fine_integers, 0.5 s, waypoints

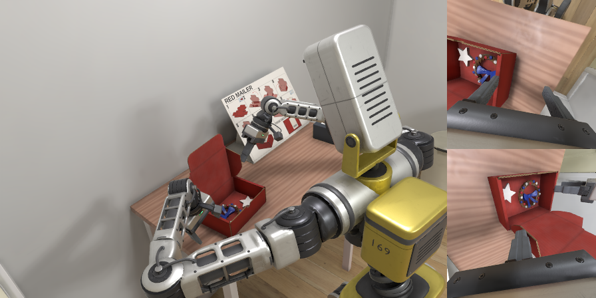R 501 33 157, 9 60 -79, -40 75 53, 0. L 388 275 66, 10 -30 -95, -26 91 -32, 90. Base. Camera -343 607 843, 73 -43 -53, -57 -81 -12
50066,3340,15715,-5313,27387,8984,0,38805,27464,6567,-4231,30199,-4893,8967,0,0,0

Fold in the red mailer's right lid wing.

52077,9765,15685,-5140,24506,5686,0,38784,27559,5458,-4326,30414,-4302,8948,1,8,3
